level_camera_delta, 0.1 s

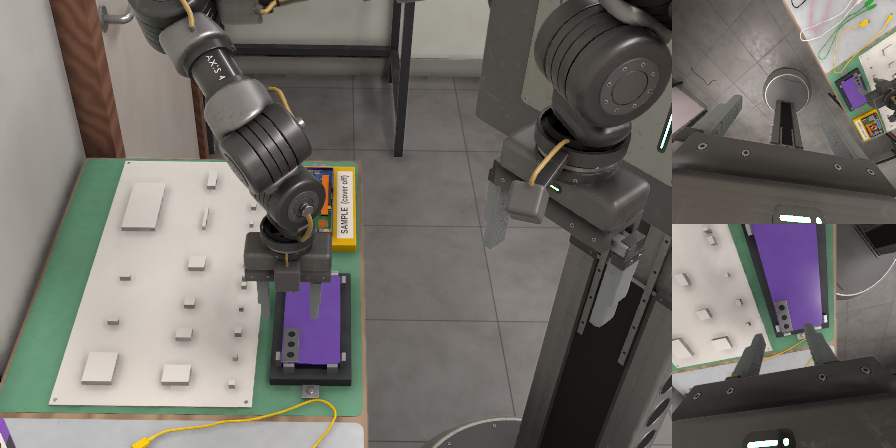R -53 851 777, -1 100 0, 100 1 -1, 55. L 190 511 513, 0 100 0, -64 0 77, 110. Base. Camera 957, 1 67 74, 100 -1 0

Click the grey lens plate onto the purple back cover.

R500469500501500500540 L499500500
